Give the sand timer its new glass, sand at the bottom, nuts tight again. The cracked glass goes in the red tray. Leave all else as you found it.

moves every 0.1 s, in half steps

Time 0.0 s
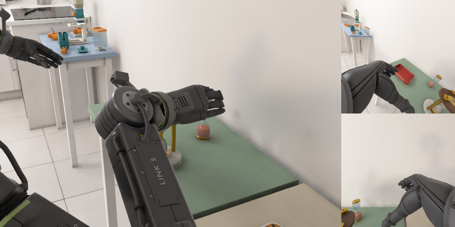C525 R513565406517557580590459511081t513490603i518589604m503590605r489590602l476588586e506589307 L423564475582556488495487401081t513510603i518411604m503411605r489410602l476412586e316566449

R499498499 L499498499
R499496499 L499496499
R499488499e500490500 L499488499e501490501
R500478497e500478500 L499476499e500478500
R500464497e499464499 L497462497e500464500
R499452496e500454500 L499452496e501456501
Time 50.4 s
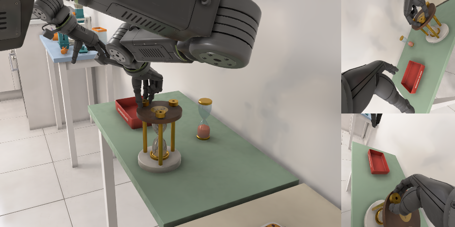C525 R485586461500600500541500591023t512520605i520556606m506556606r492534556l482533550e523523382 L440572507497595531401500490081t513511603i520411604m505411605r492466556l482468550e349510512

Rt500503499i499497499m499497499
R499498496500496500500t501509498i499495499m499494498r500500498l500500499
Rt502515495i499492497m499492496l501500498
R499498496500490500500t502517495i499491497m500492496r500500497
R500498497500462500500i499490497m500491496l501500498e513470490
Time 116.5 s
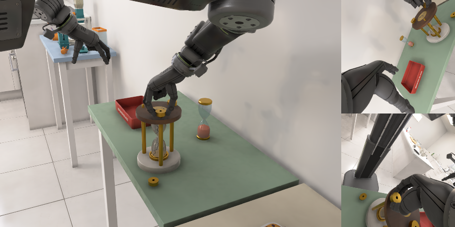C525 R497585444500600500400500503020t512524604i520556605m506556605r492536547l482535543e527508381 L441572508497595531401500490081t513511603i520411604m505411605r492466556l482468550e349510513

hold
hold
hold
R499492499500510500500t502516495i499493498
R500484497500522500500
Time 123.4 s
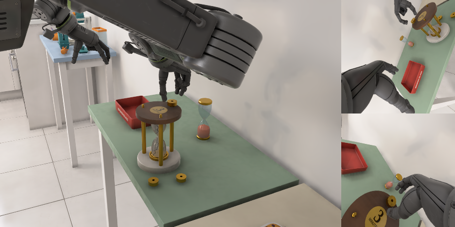C525 R504581462500600500565500576046t513510604i520569605m505568605r492534555l482533550e521529376 L440572507497595531401500490081t513511603i520411604m505411605r492466556l482468550e349510513

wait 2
R500508497t500506500i500494500m501495500
R502516496t500511500i500489500m501489500
R502522496t500512500i500488500m500488500
R502522496t500511500i500489500m500489500
R500518497t500504499i500498499m500498499
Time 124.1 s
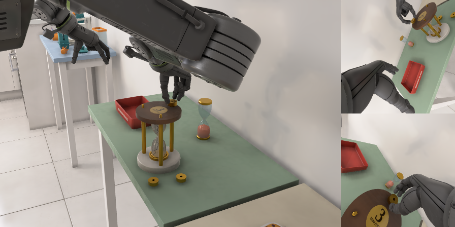C525 R504584462500600500565500576021t513522605i520556605m505556605r492534555l482533550e521530375 L440572507497595531401500490081t513511603i520411604m505411605r492466556l482468550e349510513

R500514497t500506498i499497499m500498499r500500498l500500499
Rt501507498l500500498e500498503
R500508497t501509498i499495499m500496499r500500497
Rt501510498l501500498
Rt502511498i499494499m500496499r500500498
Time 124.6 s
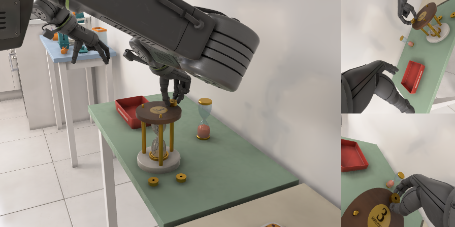C525 R504586462500600500565500576020t512522604i520556605m505555604r492534552l482533547e520530376 L440572507497595531401500490081t513511603i520411604m505411605r492466556l482468550e349510513

Rt502512497m500495499r500501498l500501498
R500502497500498500500
Rt502514496i499493498m499494498r500501498l500501498
R500502497500496500500t502515496i499492498
Rt502516495m500493497r499501498
R500502497500490500500t502517495i499491498l500500499
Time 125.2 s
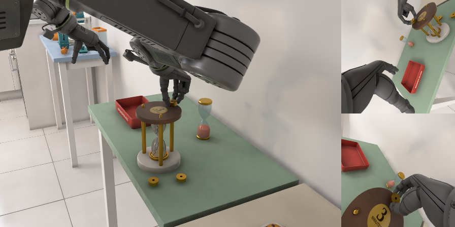C525 R504586462500600500563500577020t512523604i520555605m505555604r492535549l482534545e521529375 L440572507497595531401500490081t513511603i520411604m505411605r492466556l482468550e349510513

R501502499499462501500t502519494i499491497
R503502497499430501500
R503502497499402501500t502520494i498490497m499492498r500500499l500501499
R503502497500388500500e529432484
R503502497500388500500
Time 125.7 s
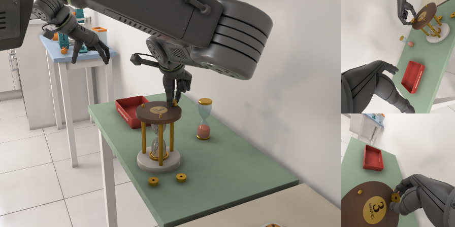C525 R504586462500600499521501598019t513523604i520555605m504555605r491536548l482535543e524522371 L440572507497595531401500490081t513511603i520411604m505411605r492466556l482468550e349510513

R503502497501394501500
R501502499501400501500
R501500499503402500500
R501500499503398500500
R500500497501392501500t500518494m501492497r500501499
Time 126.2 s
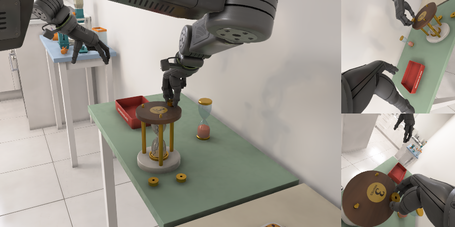C525 R504585462501600499450502587019t514524604i520556605m504555605r491536547l482535543e527512376 L440572507497595531401500490081t513511603i520411604m505411605r492466556l482468550e349510513

R500500497500380503500
R500502497501372504500
R500502497501372504500e471520597
R502504496501384504500e471500600
R502502496501420501500
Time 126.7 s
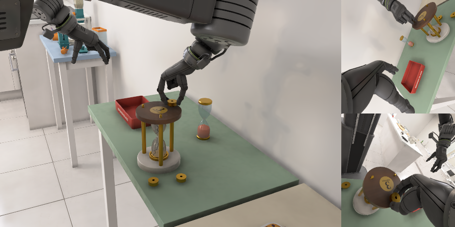C525 R504586462500600500402500520019t513524604i520556605m505556605r491537547l482535543e523517391 L440572508497595531401500490081t513511603i520411604m505411605r492466556l482468550e349510513

R502502496500456500500
hold
hold
hold
hold
Rt500509497i499494498m500495498
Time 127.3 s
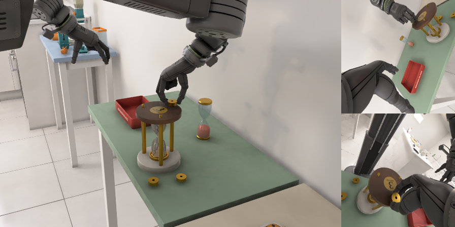C525 R504585462500600500400500501019t513524604i520556605m505556605r491537547l482535543e521516397 L440572508497595531401500490081t513511603i520411604m505411605r492466556l482468550e349510513

R499502496500506500500t501500500i500499500m500499500
R499502496500536500500t500499500i500501500m500501500
R499500496500570500500t500499500i500502500m500502500e521492444
R499500496500602500500t500499500i500502500m500502500
R496496496501620499500t500498500i500503500m500503500
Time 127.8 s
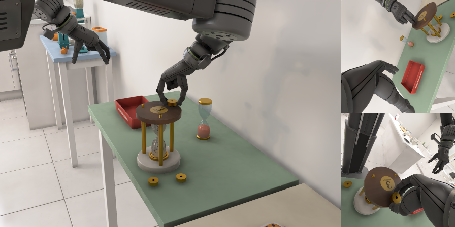C525 R504586462501600499405501531024t512522604i520559605m505559605r491537547l482535543e524515389 L440572508497595531401500490081t513511603i520411604m505411605r492466556l482468550e349510513

R496496496501626499500t500494500i500505500m500506500r500498502l500499502e526462423
R497496497503624500500m500505500r500499503l500499503
R499498499504612502500m500502500r500498506l501498504
R497496500503600503500i499500500r500500504l500500503
R494496500503596503500r500500502l501499503
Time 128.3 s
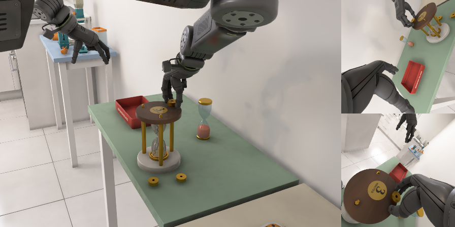C525 R505586462502600499460502591035t512516604i520563605m505563605r492534552l482533547e528506378 L440572507497595531401500490081t513511603i520411604m505411605r492466556l482468550e349510513

R494496500503598503500r500500502
R500496500503610500500l501499502
R503496500504620499500r500500502
R503496500506624497500r500500501l500500501
R500498500506614497500e474564533
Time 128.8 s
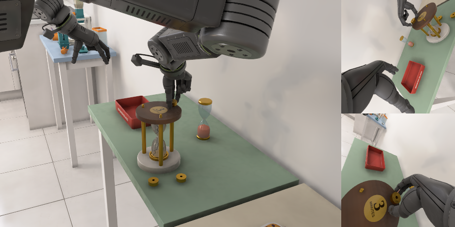C525 R504586462499600498534502594035t512516604i520563606m505563605r492534555l482533550e525519374 L440572507497595531401500490081t513511603i520411604m505411605r492466556l482468550e349510513

R499498501503580497500r500499501
R497500500501544499500
R499500499
hold
hold
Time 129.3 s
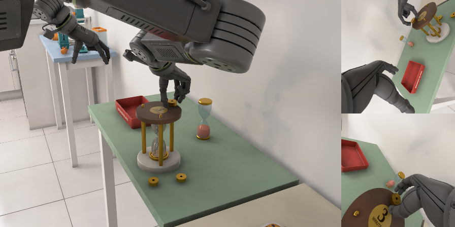C525 R504586462500600500565500576035t512516604i520563606m505563605r492534556l482533550e523524378 L440572508497595531401500490081t513511603i520411604m505411605r492466556l482468550e349510513

hold
R500500497t500505500i500494500m500494500
R500500497500498500500t500510500i500489500m500489500
R500500497500496500500t500504500i500498500m500498500
Rt500499501i500498500m500499500
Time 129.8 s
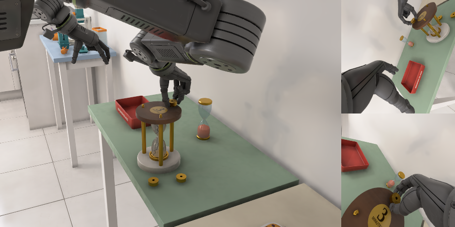C525 R504586462500600500564500577023t512521604i520557606m505556606r492534556l482533550e523524378 L440572508497595531401500490081t513511603i520411604m505411605r492466556l482468550e349510513

R500500497500496500500t501503499i500496499m500497499
Rt501510497i500492498m500493498r500500498l500500498
Rt501514496i499491497m500492497l501500498
R500498497500492500500t501511497i499493498m500495498r500500497l501500498
R500496497500466500500l501500498
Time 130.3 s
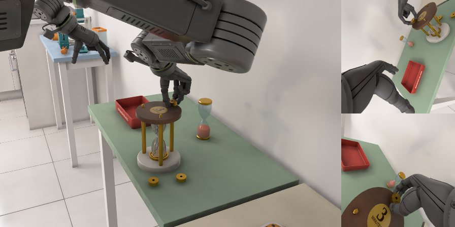C525 R504586462500600500562500578020t513522604i520555605m505555605r492533553l483533548e523524378 L440572507497595531401500490081t513511603i520411604m505411605r492466556l482468550e349510513

R500496497500434500500r500500498
R500496497500408500500r500500498l500500498e521448472
R503496497500396500500t500513497i499492498m500495498r500500498l500500498
R503496497500400500500t500514497i499491498m500494498r500500498
R501496499501408501500t500514496i498490497m500493497r500500498l500501498
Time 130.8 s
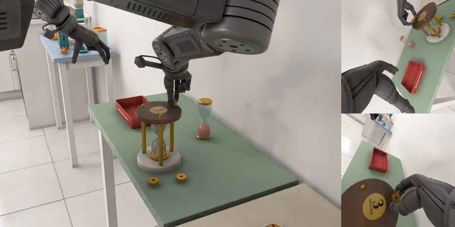C525 R504586462500600499508501600020t514523604i521556605m506555605r492533550l482533545e527514374 L440572507497595531401500490081t513511603i520411604m505411605r492466556l482468550e349510513

R500496497501418501500m499493498r500501498
R500498497501424501500
R500498497501428499500r500501499l500501499
R500498497501426499500
R499496496500414500500
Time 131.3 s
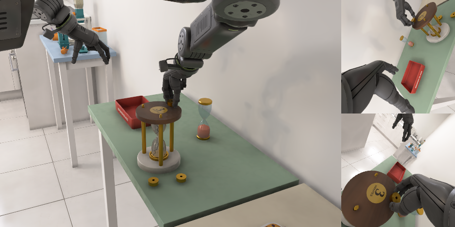C525 R504586462501600499455501589019t514523604i520556605m504554605r492534548l482534543e528505380 L440572508497595531401500490081t513511603i520411604m505411605r492466556l482468550e349510513

R499496496500400503500t499514496r500501499l500501499
R499498496500388503500e482544553
R497498497501380504500
R499498499501382501500
R499498499501392501500
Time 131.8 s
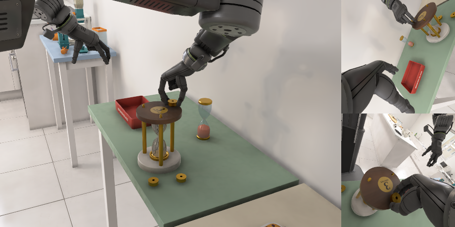C525 R504586462500600500405501533019t513523604i520555605m504555605r492535547l482535543e524513390 L441572507497595531401500490081t513511603i520411604m505411605r492466556l482468550e349510513

R500498497501426501500
R500498497500460500500
hold
Rt498509498i499493498m501495498r499501499
hold
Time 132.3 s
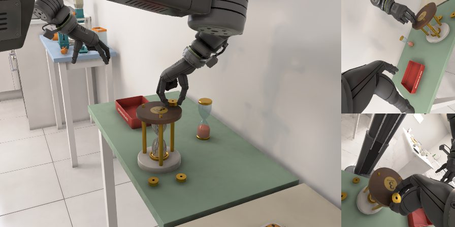C525 R504586462500600500400500500020t513523604i520555605m505555605r492536547l482535543e521515397 L440572507497595531401500490081t513511603i520411604m505411605r492466556l482468550e349510513

hold
Rt500505499i500496499m500497499
R500498497500508500500t501500500i500501500m499500500r501500500
R500498497500538500500t501499500m499501500e512492472
R499498496500572500500t500499500i499502500m500501500
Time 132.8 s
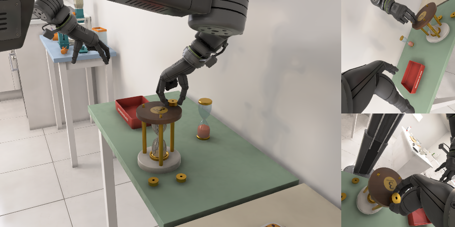C525 R504586462500600500400500506023t513521604i520557605m504556605r492536547l482535542e522514396 L440572508497595531401500490081t513511603i520411604m505411605r492466556l482468550e349510513

R499496496500604500500t500498500i500502500m500502500
R497496494500622500500t500498500i500503500m500503500e529470414
R499496496503626500500t500495500i500505500m500506500r499499501l500499503
R499498496503622500500t500496500r500498505l500499502
R499498499504610502500r500499504l500498504
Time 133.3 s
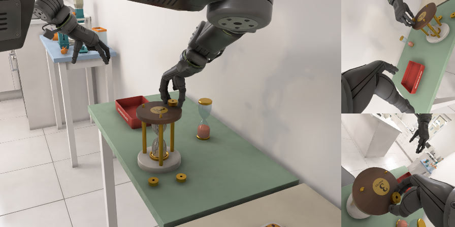C525 R505586462502600498435502576033t512516604i520562605m505562605r492535548l482535544e527508381 L440572507497595531401500490081t513511603i520411604m505411605r492466556l482468550e349510513

R496498498503596503500m501501500r500499503l500499502
R494496500504588504500l501498503
R496496498503592503500r500500502
R501496499503606500500r500500502l501499502
R504496499504620499500
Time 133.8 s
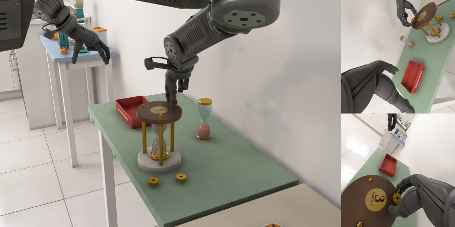C525 R504586462499600498497502600035t512516604i520563605m506563605r492534553l482532548e528509376 L440572508497595531401500490081t513511603i520411604m505411605r492466556l482468550e349510513

R503496500503624497500r500500502e477582508
R501498501503618497500l500501501
R499498501503586497500r500500502
hold
Rl500500501
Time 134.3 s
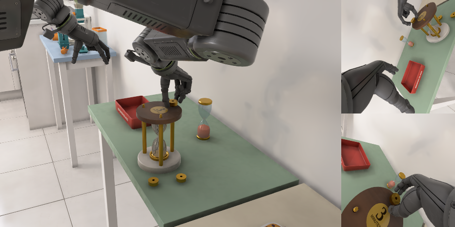C525 R504586462500600500563500578035t512516604i520563605m506563605r492534555l482533550e524522378 L440572508497595531401500490081t513511603i520411604m505411605r492466556l482468550e349510513

hold
R502500496500502500500
R500498497
hold
R499498499t500505500i500495500m500495500
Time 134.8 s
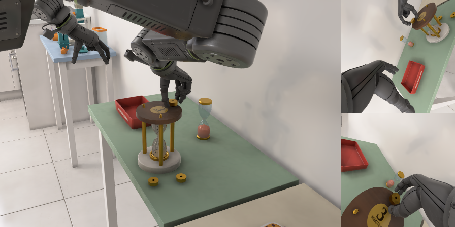C525 R504586462500600500565500576035t512516604i520563605m506563605r492534556l482533550e524522379 L440572507497595531401500490081t513511603i520411604m505411605r492466556l482468550e349510513

R499500499500498500500t500511500i500489500
R500500497t500507500i500495500m500494500
R500500497500496500500t500502500i500495500m500494500
Ri500498499m500499499
Rt501508498i499494498m500498498r500500499l500500499
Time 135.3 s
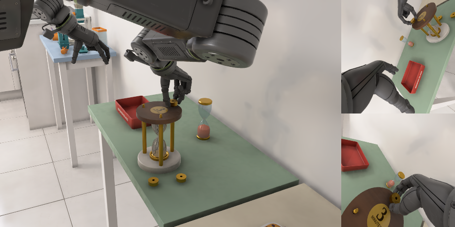C525 R504586462500600500563500577023t512520605i520556606m506556606r492534556l482533550e524522379 L440572507497595531401500490081t513511603i520411604m505411605r492466556l482468550e349510513

R500500497500498500500t501515496i499492498m499496498r500500497l500500498
R500500497500496500500t501518495i499491498m499493498l501500498
R500498497500482500500r500500497l501500498
R500498497500452500500t502517495i498490497m500494498l501500498e513470482
R501498499500422500500t502514496i498491498m500496499r500500498l500500498
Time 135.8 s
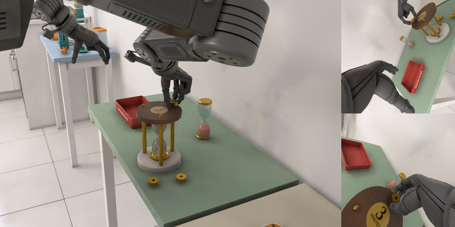C525 R504586462500600500555500583020t512522604i520555606m505555605r492534552l483533547e524520377 L440572507497595531401500490081t513511603i520411604m505411605r492466556l482468550e349510513

R503498497500400500500t502516495i499491497m500495498r500500498l500500498
R503498497500396500500t501517495i499490497r500500498l500500498
R503498497501404501500r500500498e515428513
R500498497501414501500t500516495i498489497m500494498r499501498l500501498
R500498497501424501500
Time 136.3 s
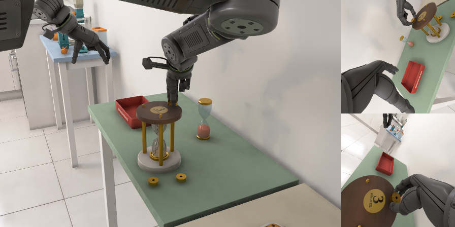C525 R504586462500600499490501600020t513523604i520556606m505555605r492534549l482533544e528507376 L440572507497595531401500490081t513511603i520411604m505411605r492466556l482468550e349510513

R500498497501430499500e502450540
R500498497501432499500
R499498496501424499500r500501499l500501499
R497498494501410501500
R499496496500394503500
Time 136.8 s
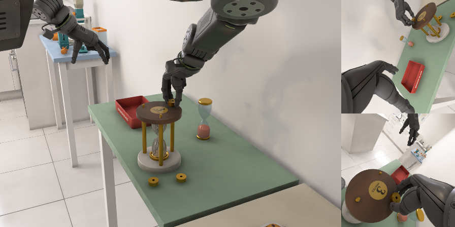C525 R504586462502600499441501581020t513523604i520556606m505556605r491535547l482535543e528505381 L440572507497595531401500490081t513511603i520411604m505411605r492466556l482468550e349510513

R499498496500382503500
R499498496500376503500e473538579
R497500497500380503500e468518594
R497498497500402503500
R497498497500438500500
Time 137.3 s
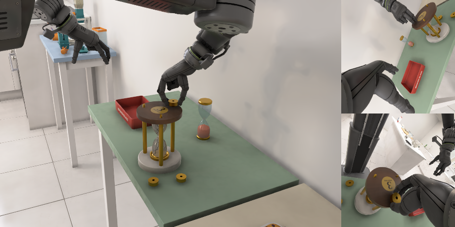C525 R504586462500600500401500513020t512523604i520556606m505556605r492535547l482535543e523513394 L440572508497595531401500490081t513511603i520411604m505411605r492466556l482468550e349510513

hold
hold
Rt501511498i499492498m500497499r500501499
R499500496500500500500t501512497
Rt502514496i499491497m500496498
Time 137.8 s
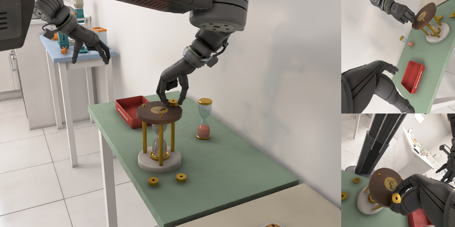C525 R504586462500600500400500500020t511522604i520555606m505555605r492536547l482535543e522513398 L440572507497595531401500490081t513511603i520411604m505411605r492466556l482468550e349510512

hold
Rt501512497i499493498m500497499
R500498497500502500500t500504499i500497500m500499500
R500498497500506500500t500499500i500501500m500501500
R499498496500536500500t500499500i500501500m500501500e512492475
R497498497500572500500t500498500i500502500m500502500
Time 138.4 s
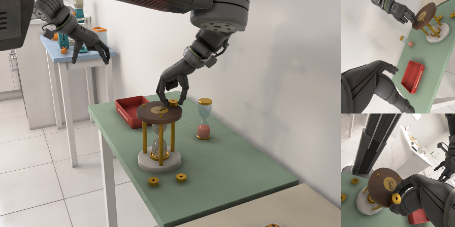C525 R504586462500600499401500510024t511520604i520556606m505557605r492536547l482535543e522513396 L440572508497595531401500490081t513511603i520411604m505411605r492466556l482468550e349510513

R497496497501606499500t500498500i500502500m500502500
R497496497501626499500t500495500i500506500m500505500r500500501l500500501e529470417
R499496496503628500500t501496500i500506500m500505500r500499503l500500503
R500498497503622500500r500497504l500499502e518430466
R500498500504606502500r500499505l501498504e510424496
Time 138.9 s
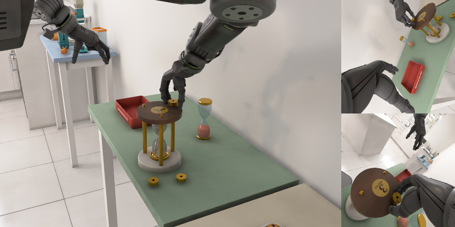C525 R505586462502600498442502581035t512516604i520563606m505563605r492534550l482534545e528505382 L440572507497595531401500490081t513511603i520411604m505411605r492466556l482468550e349510512

R500496500503588503500l500499503e506442503
R494496500504578504500r500500502l500500503
R496496498503580503500r500500502l500500502
R499496499503594500500
R504494499503614497500r500500502
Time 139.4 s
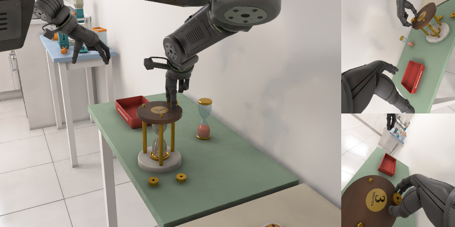C525 R504586462499600498499502600035t512515604i520563606m505563605r492534554l482533549e528506377 L440572507497595531401500490081t513511603i520411604m505411605r492466556l482468550e349510513

R504496502503624497500l500500501e480588497
R503496503503626497500
R500498503504600499500
R500500500503562497500
R500500497l501500500
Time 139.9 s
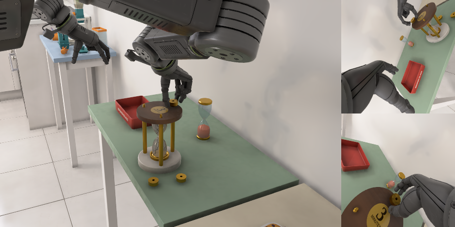C525 R504586462500600500563500577035t512515604i520563606m505563605r492534555l482533550e524520379 L440572508497595531401500490081t513511603i520411604m505411605r492466556l482468550e349510513

hold
hold
hold
Rt501504500i500495499m500497500
R499500499500498500500t501509500i500494499m500492500
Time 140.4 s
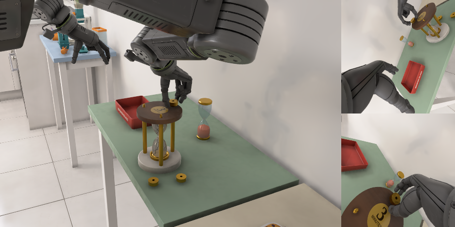C525 R504586462500600500565500576031t512517604i520561605m505561605r492534555l482533550e524521379 L440572507497595531401500490081t513511603i520411604m505411605r492466556l482468550e349510513

Rt500510500i500494500m500490500
R499500496500496500500t500504500i500496500m500496500
Rt500498500i500496500m500501500
R500500497500496500500t500503499i500499500m500498499
Rt500510497i499497499m500494498r500500499l500500499
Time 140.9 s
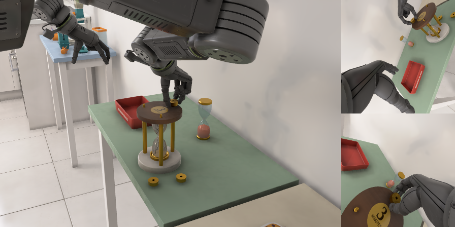C525 R504586462500600500563500578022t513521605i520556605m505556605r492534555l482533550e524521379 L440572507497595531401500490081t513511603i520411604m505411605r492466556l482468550e349510513

R500498497500492500500t501513497i499495499m500493498r500500497l500500498
R500498497500464500500e510476485
R500496497500432500500r500500498l501500498
R501498499500404500500t500511497i499495498r500500498l501500498
R503498497500394500500r500500498e519432488
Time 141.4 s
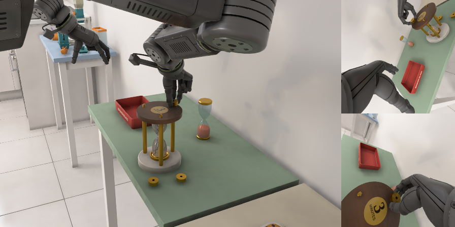C525 R504586462500600499529501596020t514523604i520556605m505555605r492534552l483533547e526516376 L440572507497595531401500490081t513511603i520411604m505411605r492466556l482468550e349510513

R501498499501400501500t500513497i499494499m500493498r500500498l500500498
R500498497501412501500t500514496i499493498r500500498l500500498
R499498499501426501500t500515496i499492498m500492497r500500498
R500498497500434500500r500501498l500501498e502438542
R500498497500436500500t500510498i499495499m500494498e498482527
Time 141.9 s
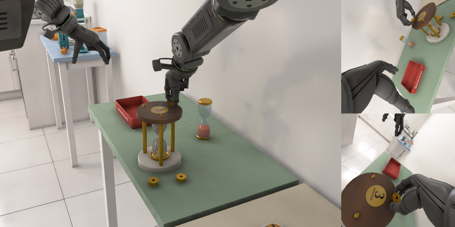C525 R505586462500600499471501596020t513523604i520556605m505555605r492534548l482534544e528501380 L441572508497595531401500490081t513511603i520411604m505411605r492466556l482468550e349510513

R499498496500430500500t500510497
R496498496500416500500t499512496i499493498m500493497r499501499l500501499
R496498496501400501500t499514496i499492498
R497498497501384504500t499515496m500491497
R497498497501374504500r500501499e476546570
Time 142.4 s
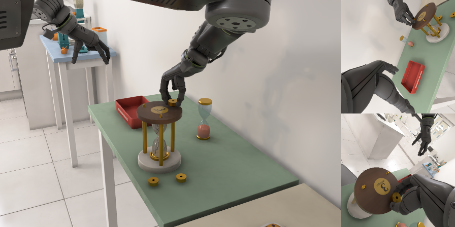C525 R505586462501600499419501558020t512524604i520556605m504556605r491535547l482535543e527509383 L440572507497595531401500490081t513511603i520411604m505411605r492466556l482468550e349510513

R497498497501376504500
R497498497501388501500e469510593
R497498497501422501500
hold
hold
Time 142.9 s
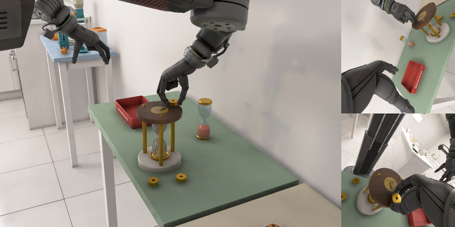C525 R504586462499600500400499501020t512523605i520555605m504555605r491536547l482535543e522512397 L440572508497595531401500490081t513511603i520411604m505411605r492466556l482468550e349510513

Rt502516495
hold
hold
Rt501508498i500497499m500496498
R497498497499508499500t499500500i500500501m500500501
R497498497499540499500t500499500i500501500m500501500
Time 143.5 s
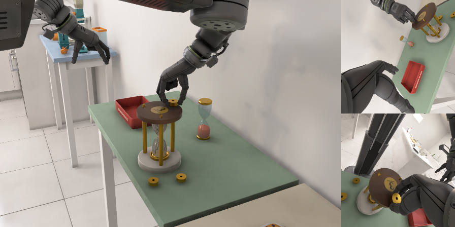C525 R504586462500600500400500503022t511521605i520556606m504556606r491536547l482535543e522512397 L440572508497595531401500490081t513511603i520411604m505411605r492466556l482468550e349510513

R497496497500576500500t500499500i500502500m500502500e523490440
R499498496501612499500t500499500i500503500m500502500
R499496496501630499500t500498500i500503500m500503500e530462416
R499498496503628500500t501494500i500506500m500506500r500499503l500499503
R499498499504618502500t501495500
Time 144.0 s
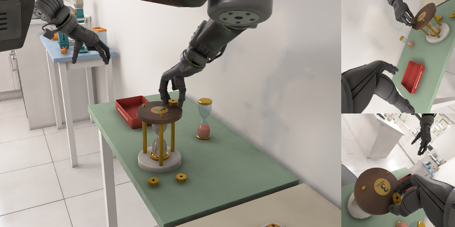C525 R505586462502600499431502573032t512516605i520561605m504561606r492535548l482534544e527507384 L440572507497595531401500490081t513511603i520411604m505411605r492466556l482468550e349510513

R500498500504600502500t501497500m501503500r500499506l500499505
R500496500503584503500t501500500m501501500r500499504l500499503e504442504
R496496498501574504500r500500503l500500502
R496496498501576504500r500500502l500500501
R500496497503592500500l500500501
